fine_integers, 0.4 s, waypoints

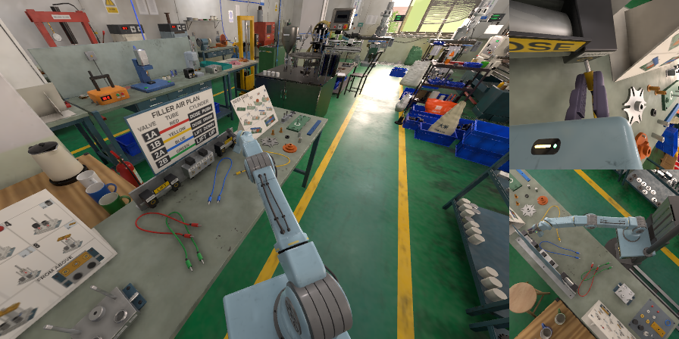R 934 -35 63, 82 -3 -57, 46 -56 69, 11. Camera 17 157 644, 72 -23 -66, -31 -95 0
93386,-3514,6262,21687,11254,11144,1101

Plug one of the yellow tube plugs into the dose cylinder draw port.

93332,-3252,6153,21634,11210,11335,0
